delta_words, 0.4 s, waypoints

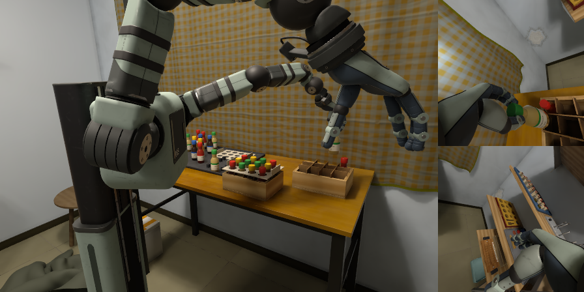R 194 93 332, 0 100 0, 100 0 -10, 81, tips 13 -10 103, 18 89 104, 3 90 105, -11 90 102. L 468 231 1030, 0 100 -1, -99 0 -15, 20, tips 13 -23 105, 20 -55 105, 6 -57 105, -9 -37 47. Base. Camera 472, -1 27 96, 100 4 0

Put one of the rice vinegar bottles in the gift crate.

R right 0 tipaway 0 L left 5 down 71 tipaway 0 close 15t500487496i499505499m500508497r500500500 B500500500
